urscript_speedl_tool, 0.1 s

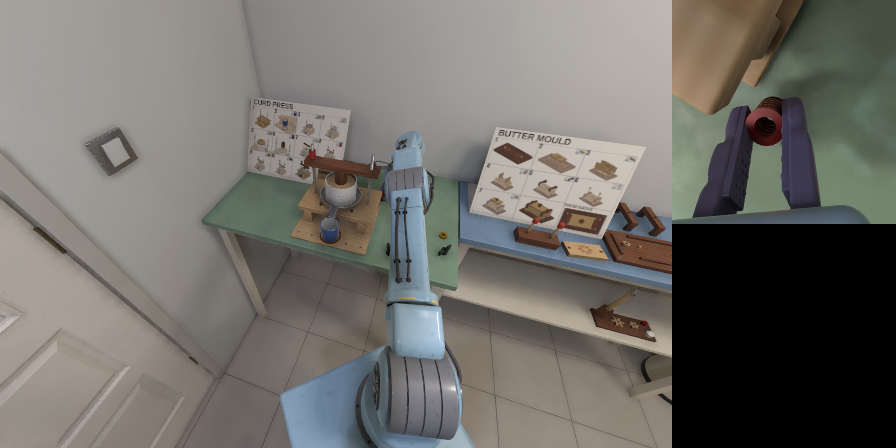R 174 631 773, -41 89 -19, -41 1 91, 19. Base. Head -23 46. Camera 677, 0 72 70, 100 0 0

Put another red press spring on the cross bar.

speedl(in_tool([0.001, -0.003, -0.085, 0.00, 0.00, 0.00]), a=5)
rq_move(253)
set_base([0.000, 0.000, 0.00])
set_head([0.00, 0.00])
